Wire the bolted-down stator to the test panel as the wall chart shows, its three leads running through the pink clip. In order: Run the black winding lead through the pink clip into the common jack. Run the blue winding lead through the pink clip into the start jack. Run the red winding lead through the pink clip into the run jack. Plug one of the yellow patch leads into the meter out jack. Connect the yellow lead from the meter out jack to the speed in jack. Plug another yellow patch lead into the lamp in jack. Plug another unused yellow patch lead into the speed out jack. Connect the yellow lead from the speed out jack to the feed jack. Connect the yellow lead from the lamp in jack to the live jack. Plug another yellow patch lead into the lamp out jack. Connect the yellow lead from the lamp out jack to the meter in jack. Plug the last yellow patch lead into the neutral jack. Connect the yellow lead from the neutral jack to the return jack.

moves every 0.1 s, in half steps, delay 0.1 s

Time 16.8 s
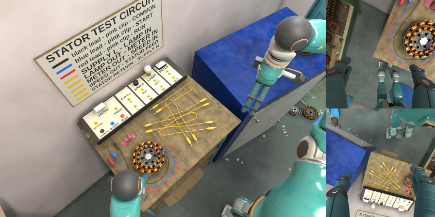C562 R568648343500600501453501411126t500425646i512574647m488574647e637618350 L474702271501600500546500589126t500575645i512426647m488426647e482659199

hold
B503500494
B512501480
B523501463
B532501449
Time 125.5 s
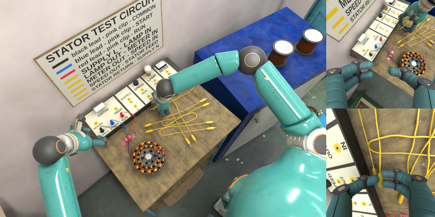C562 R486726372482596520546526415003t500489630i512509631m488510631e566643369 L435683319514586549594504467029t500524630i512477631m488478631e454659226

hold
hold
hold
hold
R500490500504494500500
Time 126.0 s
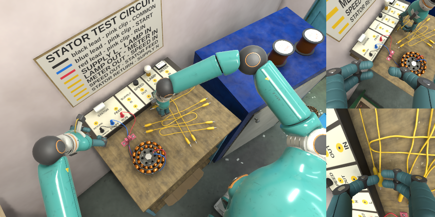C562 R486726372482596520546526415004t500489630i512509631m488510631e566643368 L435682319514586549594504467029t500524630i512477631m488478631e454659226

R501478503513488500500
R504464506525484499500
R507454512535478497500
R513452524543478498500
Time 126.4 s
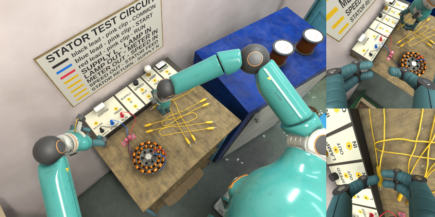C562 R487721373480594528553534422004t500489630i512509631m488510631e567639367 L435683319514586549594504467029t500524630i512477631m488478631e454659226

R519458538549484499500
R527468555553492501500e512486499
R531478566554498504500e515506516
R536490577553500505500e518518527
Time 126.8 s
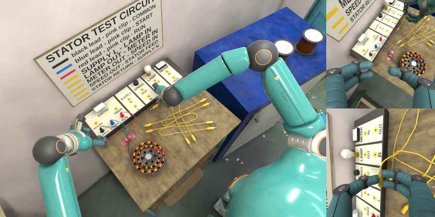C562 R490712381476579557561557446003t500489630i512509631m488510631e569632364 L435682319514586549594504467029t500524630i512477631m488478631e454659226

R539496581553498505500e515528529
R538502578550494497500e513538533
R532500568549490490500e511542532
R526500557545484480500e514542531
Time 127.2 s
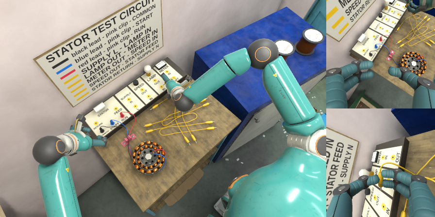C562 R499710399473551582561575473003t500489630i512509631m488510631e573638370 L435683319514586549594504467029t500524630i512477631m488478631e454659226

R521502543540482472500e513532524
R516500532536482466500e507522514
R510498525536482462500i500484490m500482489e505524513
R508498520532484460500e510524516
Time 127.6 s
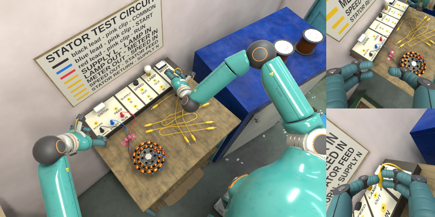C562 R503709409470530591576565504003t500489630i512509631m488510631e575645375 L435682319514586549594504467029t500524630i512477631m488478631e454659226

R507498517531484459500e512526517
R506498512531486457500e505516509
R505496507531488457500e500512504
R503500504528488460500e498514504
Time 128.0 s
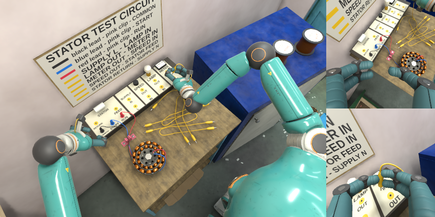C562 R505709413467517593590535526003t500489630i512509631m488510631e577649378 L435682319514586549594504467029t500524630i512477631m488478631e455658226

R502502505526490464500e500514504
R503512504520492472500e502526510
R502522501513494482500
R499520502506498492500
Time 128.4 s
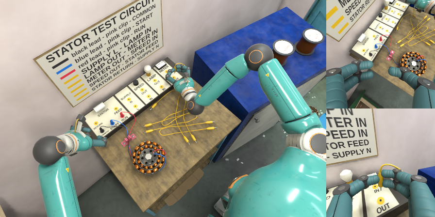C562 R506710413463509593593504536003t500489630i512509631m488510631e577653379 L435683319514586549594503467029t500524630i512477631m488478631e454659226

R500522500502500496500
R498508499
hold
hold
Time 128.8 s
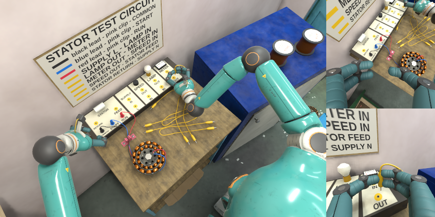C562 R505713414463507593593499537003t500489630i512509631m488510631e576656379 L435683319514586549594504467029t500524630i512477631m488478631e455658226

hold
R496502498
R493506497502500501500
R493512497
R495514497503500499500
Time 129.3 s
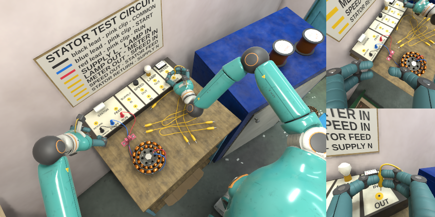C562 R505714413463506593593499537003t500489630i512509631m488510631e575657379 L435682319514586549594504467029t500524630i512477631m488478631e455658226

R496514498
R498514499502500501500
R500514500
R500514500
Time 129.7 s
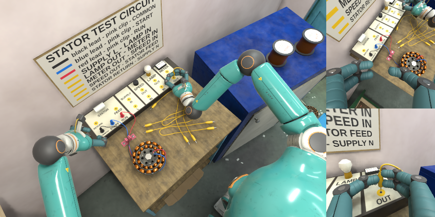C562 R504717413463505593593498537003t500489630i512509631m488510631e573660379 L435683319514586549594504467029t500524630i512477631m488478631e455658226

R500512500
R500508500
hold
R500506500
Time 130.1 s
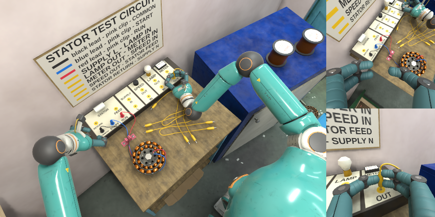C562 R504719413463504593593499537003t500489630i512509631m488510631e572661379 L435682319514586549594504467029t500524630i512477631m488478631e455658226

hold
hold
hold
hold
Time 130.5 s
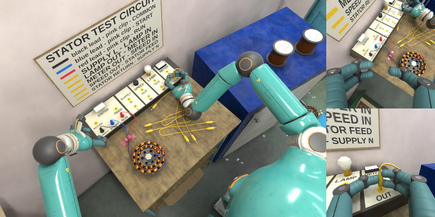C562 R504719413463504593593499537003t500489630i512509631m488510631e572661379 L435683319514586549594504467029t500524630i512477631m488478631e455658226

hold
hold
hold
hold
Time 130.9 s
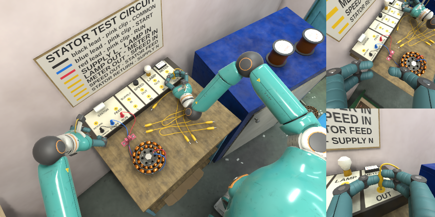C562 R504719413463505593593499537003t500489630i512509631m488510631e572661379 L435683319514586549594504467029t500524630i512477631m488478631e455658226

hold
R501510498
R503514499
R503520499
